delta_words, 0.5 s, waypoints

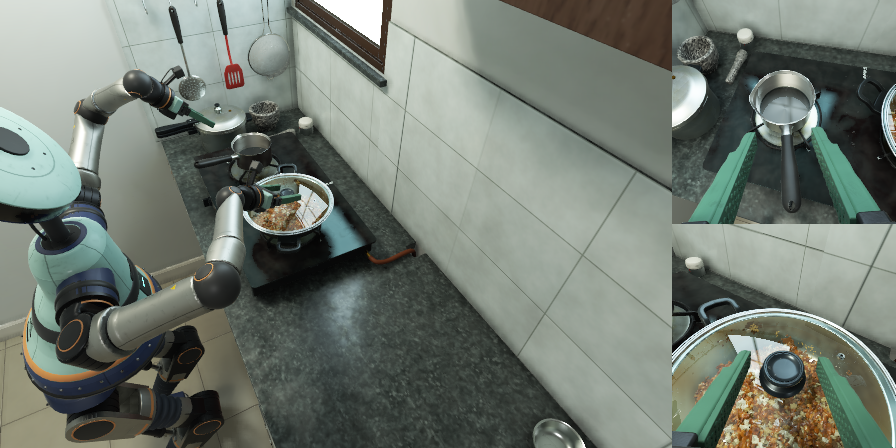R -140 779 908, 49 50 71, 82 -1 -57, 66. L -394 661 1105, 48 74 48, 71 0 -70, 54. Camera 997, 0 71 71, 100 0 0

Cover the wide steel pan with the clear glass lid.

R left 31 up 66 near 45 tipaway 0 L right 0
